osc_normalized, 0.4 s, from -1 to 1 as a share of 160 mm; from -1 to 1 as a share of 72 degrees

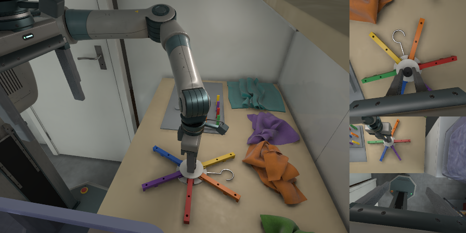R 411 -54 358, 0 0 -100, 0 -100 0, 128. L 659 141 42, 0 0 -100, 8 -100 0, 31. Base. Camera 753 -278 592, -27 74 -62, 95 32 -3

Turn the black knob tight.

[0.000, 0.000, 0.000, 0.000, 0.000, 0.000, -1.00, 0.001, 0.003, -0.002, -0.001, 0.000, -0.676, 1.00, 0.000, 0.000, 0.000]
